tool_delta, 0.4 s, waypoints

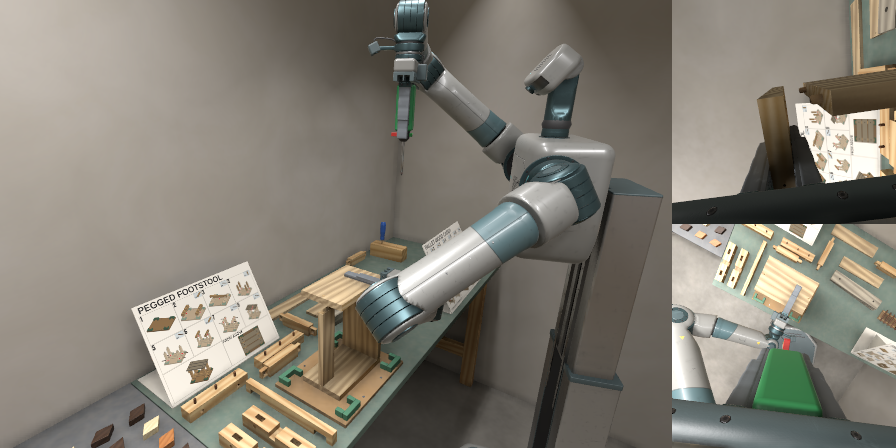R 170 75 984, -1 100 -1, 30 1 95, 42. L 45 514 1058, -80 0 60, 0 100 0, 18. Base. Camera 823, 0 31 95, 100 -1 0

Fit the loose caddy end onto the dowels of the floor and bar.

R500500499500500500490 L501508500500500500482 B500500500
